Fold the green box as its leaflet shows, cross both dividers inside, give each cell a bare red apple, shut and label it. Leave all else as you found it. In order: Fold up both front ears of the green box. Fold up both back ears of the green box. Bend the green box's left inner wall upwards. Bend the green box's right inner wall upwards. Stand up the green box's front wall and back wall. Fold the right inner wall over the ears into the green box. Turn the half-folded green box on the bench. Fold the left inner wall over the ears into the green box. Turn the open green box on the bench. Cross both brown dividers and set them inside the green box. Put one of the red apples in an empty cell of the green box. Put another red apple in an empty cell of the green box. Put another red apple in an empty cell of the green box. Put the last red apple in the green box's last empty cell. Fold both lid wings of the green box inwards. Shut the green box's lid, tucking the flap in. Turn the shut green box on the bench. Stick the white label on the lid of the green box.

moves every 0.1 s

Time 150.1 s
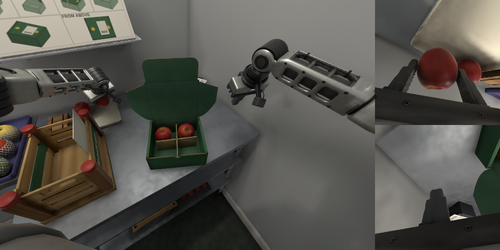C546 R546583361491592538403502474000e594542283 L395603394454575547440513421069e402535303 E513546

L505467475511489490500e469482474
L506464471509488489500
L509463468507487488500
L514463465505487487500
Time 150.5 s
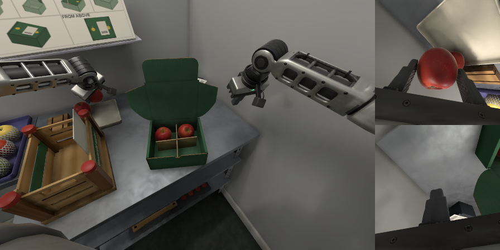C546 R546583361491592538403502474000e594542283 L397588382458576550458533415069e390529291 E513546

L519464463503488487500
L524469462501488487500
L530474462498487487500
L536481462496487487500
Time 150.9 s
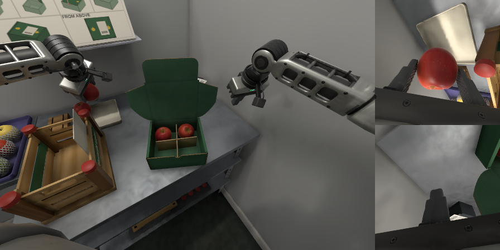C546 R546583361491592538403502474000e594542283 L405576368463581546478541411069e384526283 E513546

L541486464495487487500
L544493465494487488500
L547497467493487488500e510492514
L550502470492486489500e514490519
